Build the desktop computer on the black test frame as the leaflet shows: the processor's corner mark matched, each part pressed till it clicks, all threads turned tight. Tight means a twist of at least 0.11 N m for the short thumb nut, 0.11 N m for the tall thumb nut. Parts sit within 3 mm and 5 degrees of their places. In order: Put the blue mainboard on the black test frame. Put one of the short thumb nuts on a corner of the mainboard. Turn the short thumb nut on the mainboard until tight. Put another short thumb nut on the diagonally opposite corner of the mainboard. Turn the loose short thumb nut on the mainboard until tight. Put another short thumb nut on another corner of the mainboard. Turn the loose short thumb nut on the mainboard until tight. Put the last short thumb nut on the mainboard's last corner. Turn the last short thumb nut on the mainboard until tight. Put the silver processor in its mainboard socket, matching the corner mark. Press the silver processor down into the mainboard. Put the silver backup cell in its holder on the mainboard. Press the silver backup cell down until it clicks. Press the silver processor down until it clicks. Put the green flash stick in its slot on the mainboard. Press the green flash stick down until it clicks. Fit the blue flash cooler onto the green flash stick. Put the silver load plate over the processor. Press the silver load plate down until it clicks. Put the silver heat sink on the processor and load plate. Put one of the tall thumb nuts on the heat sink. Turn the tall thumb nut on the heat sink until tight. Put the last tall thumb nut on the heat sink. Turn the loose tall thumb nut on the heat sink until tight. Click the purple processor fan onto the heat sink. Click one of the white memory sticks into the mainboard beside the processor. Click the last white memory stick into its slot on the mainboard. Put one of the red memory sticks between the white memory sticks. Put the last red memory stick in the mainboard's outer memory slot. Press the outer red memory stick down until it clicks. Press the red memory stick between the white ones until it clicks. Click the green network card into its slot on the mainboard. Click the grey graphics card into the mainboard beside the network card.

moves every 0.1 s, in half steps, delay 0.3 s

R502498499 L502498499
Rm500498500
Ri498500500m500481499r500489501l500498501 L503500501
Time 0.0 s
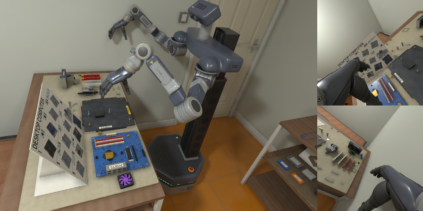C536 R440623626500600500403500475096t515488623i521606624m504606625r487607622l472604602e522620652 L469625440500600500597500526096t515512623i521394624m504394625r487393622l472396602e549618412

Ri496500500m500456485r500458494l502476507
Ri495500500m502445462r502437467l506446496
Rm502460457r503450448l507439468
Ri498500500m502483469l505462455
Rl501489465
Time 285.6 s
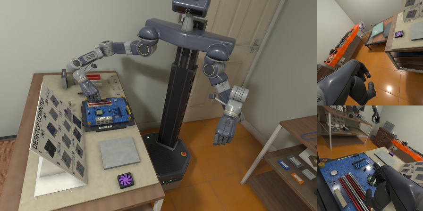C536 R428678493520598508561494421011t518529606i518565608m506543574r490540566l479539559e433625576 L587653405500600500543500590003t518467607i518439608m506457574r490460566l479461559e632659467

R443498522499566503500e532498549
R445498521500566500500e529492544
R444498520502566499500e523488535
R444500520503564501500
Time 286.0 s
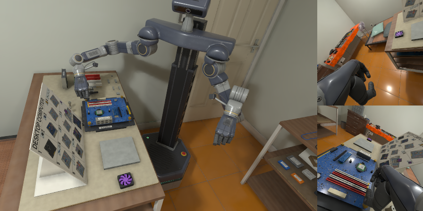C536 R415678497520598497515494401011t518529606i518565608m506543574r490540566l479539559e441626588 L587653405500600500543500590003t518467607i518439608m506457574r490460566l479461559e632659467

R446498519504564502500
R446498519505566501500
R446498519505566501500e498456513
R446500519504566500500e491452505
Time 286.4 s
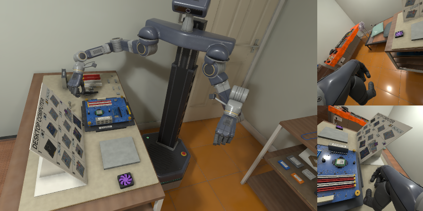C536 R402678501517598490466496406011t518529606i518565608m506543574r490540566l479539559e445623594 L587653405500600500543500590003t518467607i518439608m506457574r490460566l479461559e632659467

R446498519506566499500e481452492
R448498518507566500500e479464485
R445498517507566500500e476478475
R443498518507568500500e472486468
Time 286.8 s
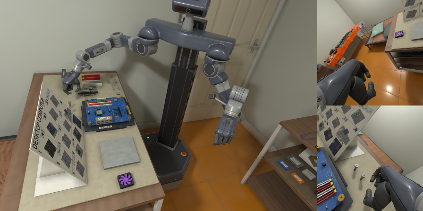C536 R390678506512598487425500434011t518529606i518565608m506543574r490540566l479539559e443614595 L587653405500600500543500590003t518467607i518439608m506457574r490460566l479461559e632659467

R446500519509568499500
R445498517509568499500
R445498517507566500500
R445498517507566500500e465498437
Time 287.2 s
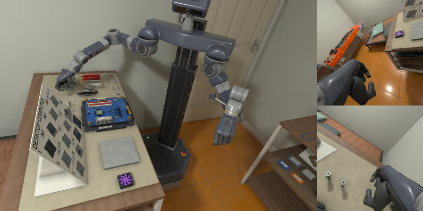C536 R377678510506599489402503479011t518529606i518565608m506543574r490540566l479539559e438610589 L587653405500600500543500590003t518467607i518439608m506457574r490460566l479461559e632660467

R445498517506568499500e464494428
R445498517509566499500e466498420
R445500517509566499500e468502412
R445500517507564500500
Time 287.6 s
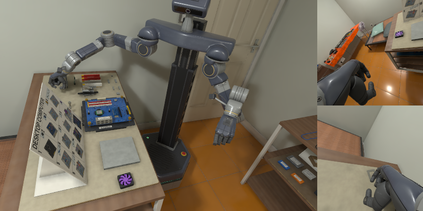C536 R364678513502600492405504530011t518529606i518565608m506543574r490540566l479539559e430610576 L587653405500600500543500590003t518467607i518439608m506457574r490460566l479461559e632659467

R451506515507558500500
R461516512506550499500
R475542508504532500500
R488562507503518501500
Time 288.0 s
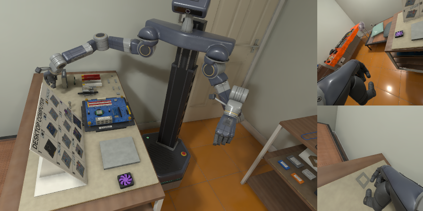C536 R352679517500600498429502570011t518529606i518565608m506543574r490540566l479539559e424612557 L587653405500600500543500590003t518467607i518439608m506457574r490460566l479461559e632660467

R497552507
R499530503
R501512502
hold
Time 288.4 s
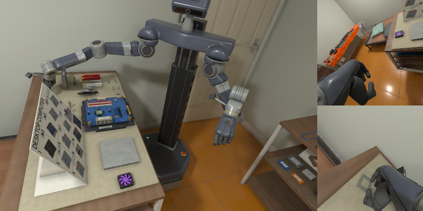C536 R348690518501600500442501582011t518529606i518565608m506543574r490540566l479539559e424619544 L587653405500600500543500590003t518467607i518439608m506457574r490460566l479461559e632660467

hold
hold
hold
hold
hold
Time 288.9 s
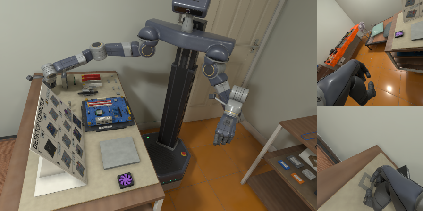C536 R348691519500600500442500581011t518529606i518565608m506543574r490540566l479539559e424620544 L587653405500600500543500590003t518467607i518439608m506457574r490460566l479461559e632660467

hold
hold
R503496501
hold
hold
R503498501
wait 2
R503504501500502500500
R503510501500504500500
R503518498e503504482
R503524498
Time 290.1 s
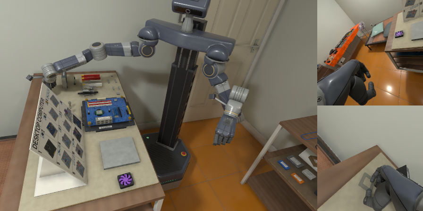C536 R348691518500600500442500581011t518529606i518565608m506543574r490540566l479539559e424620543 L587653405500600500543500590003t518467607i518439608m506457574r490460566l479461559e632660467

R503520501
R502514503
R501506502
hold
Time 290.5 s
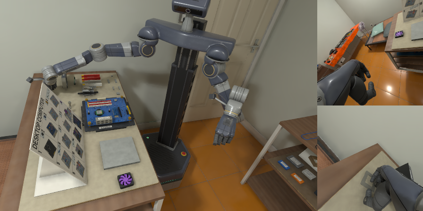C536 R348696518500600500443500582011t518529606i518565608m506543574r490540566l479539559e425622541 L587653405500600500543500590003t518467607i518439608m506457574r490460566l479461559e632659468

hold
hold
hold
Rt500505500i500496501
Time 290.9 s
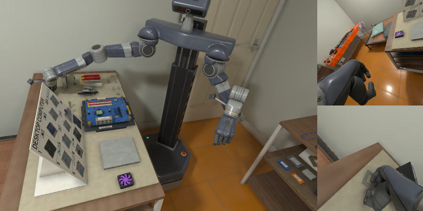C536 R348697518500600500443500582011t518529606i518565607m506543574r490540566l479539559e425622540 L587653405500600500543500590003t518467607i518439608m506457574r490460566l479461559e632659468

hold
Ri501495500
Rt500502500i501495500
Ri501495500
Rt500501500i500495500
Rt500502500i500495500
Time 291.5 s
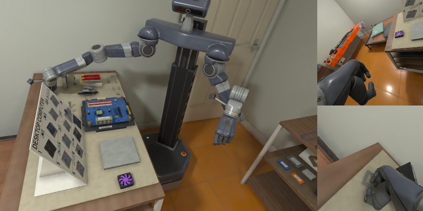C536 R348697518500600500443500582004t518533606i518561608m506543574r490540566l479539559e425622540 L587653405500600500543500590003t518467607i518439608m506457574r490460566l479461559e632659467

Rt500503500i500495500
Rt500501499i500498499m500500499
Rt501503497i501496497m500500497r500500497l500500498
R504496500
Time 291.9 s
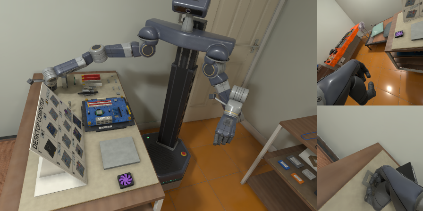C536 R348697518500600500443500582001t518534607i518558608m506543574r490540566l479539559e425622540 L587653405500600500543500590003t518467607i518439608m506457574r490460566l479461559e632659467

R504486500t500504498i501495498m500500497r500500497l500500497
R507464500m500500497r500500497
R516442495m500500497l500500498
R536430486m500500497r500500497l500501498
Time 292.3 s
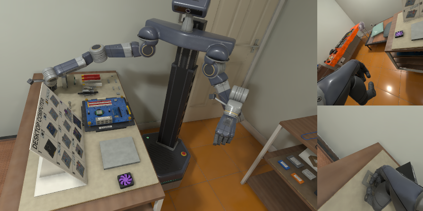C536 R348696518500600500443500582001t518534606i519557608m506544571r491540563l479539557e425622541 L587653405500600500543500590003t518467607i518439608m506457574r490460566l479461559e632659467

R561432473e494462536
R575436466m500500497r499501498l500501498e495460531
R583440464
R586442460
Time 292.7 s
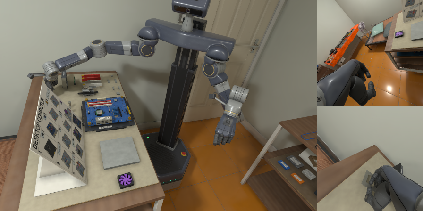C536 R356683514500600500443500582001t517534606i519557608m506544568r491540560l479540555e423615549 L587653405500600500543500590003t518467607i518439608m506457574r490460566l479461559e632659467

R586442460m500501499r500501499l500501498
R582446462e498478492
R577448465e496460486
R562458472e498452480
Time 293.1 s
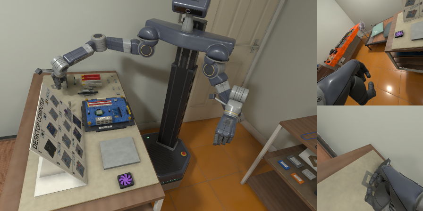C536 R374670505500600500443500582001t517534606i519557608m506544565r490541559l478541553e423609553 L587653405500600500543500590003t518467607i518439608m506457574r490460566l479461559e632659467

R544472480e500456484
R526484489e501466486
hold
hold
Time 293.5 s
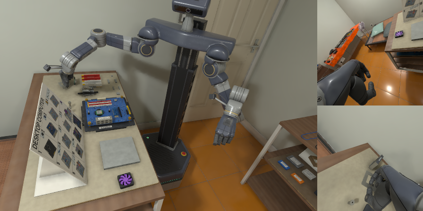C536 R387661499500600500443500582002t517534606i519557608m506545565r490542558l478542552e423600551 L587653405500600500543500590003t518467607i518439608m506457574r490460566l479461559e631659468

hold
hold
hold
hold
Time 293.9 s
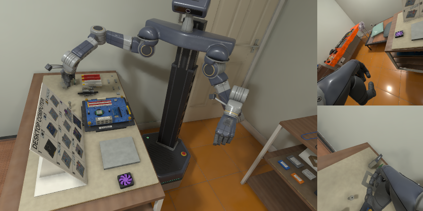C536 R388660498500600500443500582002t517534606i519557608m506545565r490542558l478542552e423598550 L587653405500600500543500590003t518467607i518439608m506457574r490460566l479461559e632659467

hold
B500501497
B501502486
B503504471
B504506457
B505508446
B506509437
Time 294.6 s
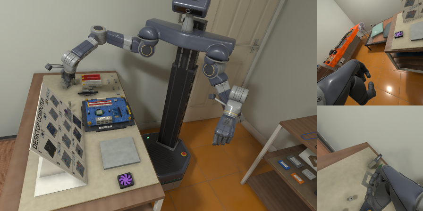C536 R387660503500600500446500584002t517534606i519557608m506545565r490542558l478542552e424598555 L584653404500600500546500589003t518467607i518439608m506457574r490460566l479461559e629659463

B507510432
B507510429
B507510430
B507509434
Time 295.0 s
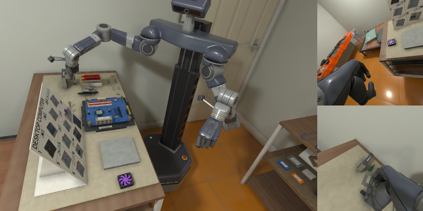C536 R385660528500600500461500592002t517534606i519557608m506545565r490542558l478542552e431598575 L562653397500600500560500580003t518467607i518439608m506457574r490460566l479461559e616659446

B506508442
B504507452
B503505464
B502503478
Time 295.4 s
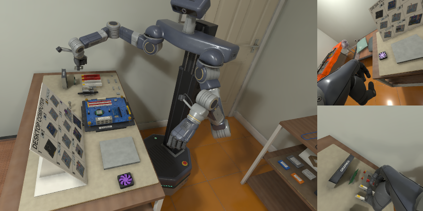C536 R389660559500600500481500598002t517534606i519557608m506545565r490542558l478542552e443598594 L534653393500600500576500565003t518467607i518439608m506457574r490460566l479461559e598659431

hold
hold
hold
hold
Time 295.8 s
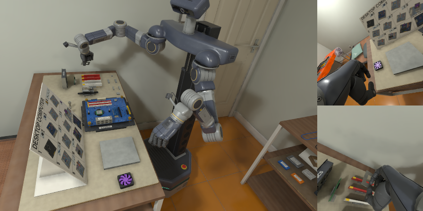C536 R393660572500600500491500600002t517534606i519557608m506545565r490542558l478542552e449598601 L522653394500600500582500558003t518467607i518439608m506457574r490460566l479461559e591659427

R505500492500492500500
R510502482500480500500
R518504468500464500500
R527506456500450500500
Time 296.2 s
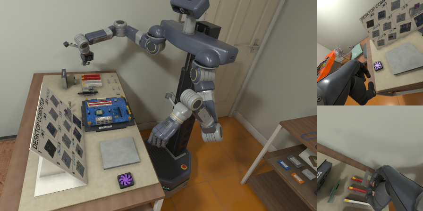C536 R393660572500600500490500599002t517534606i519557608m506545565r490542558l478542552e448598601 L522653394500600500581500558003t518467607i518439608m506457574r490460566l479461559e591659427

R530506449500442500500e509490511
R530506445500440500500e508486509
R530508445498440501500e509492511
R530508445498438501500t501504499i501495496r500501499e509496511
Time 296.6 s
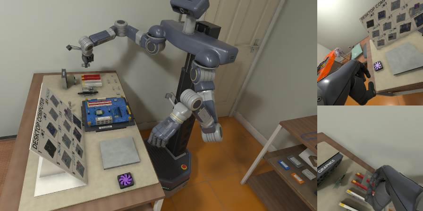C536 R397662564501600500460500592002t517534606i519557608m506545565r490542558l478542552e450597603 L522653394500600500581500558003t518467607i518439608m506457574r490460566l479461559e591659427

R528508446500438500500e508496509
R528508446500438500500e507500508
R530508445499438498500e508500509
R531508446499440498500e507498508
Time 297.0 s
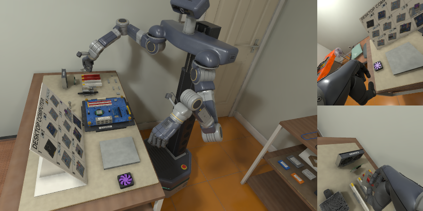C536 R403664551500600500423500563002t517534607i519557608m506545565r490542557l478542552e452595606 L522653394500600500581500558003t518467607i518439608m506457574r490460566l479461559e591659427

R531508446498440501500e507502508
R530508445498438501500e507504512
R528508446497438499500e506504506
R528508446497440499500e504502507
